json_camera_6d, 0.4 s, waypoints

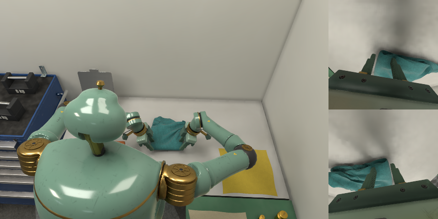R 91 180 1315, -37 63 68, 0 73 -68, 41. L -66 182 1319, 39 63 67, 1 -73 68, 43. Base. Camera 1131, -1 -68 -74
{"right": {"position": [0.091, 0.180, 1.315], "rotation": [0.929, 0.255, 0.269, -0.004, 0.733, -0.680], "gripper": 0.041}, "left": {"position": [-0.066, 0.182, 1.319], "rotation": [-0.920, 0.255, 0.297, 0.015, -0.735, 0.678], "gripper": 0.043}, "base": [0.000, 0.000, 0.000]}

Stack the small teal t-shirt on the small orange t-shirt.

{"right": {"position": [0.088, 0.187, 1.320], "rotation": [0.929, 0.255, 0.269, -0.004, 0.733, -0.680], "gripper": 0.041}, "left": {"position": [-0.063, 0.188, 1.325], "rotation": [-0.920, 0.255, 0.297, 0.015, -0.735, 0.678], "gripper": 0.043}, "base": [0.000, 0.000, 0.000]}
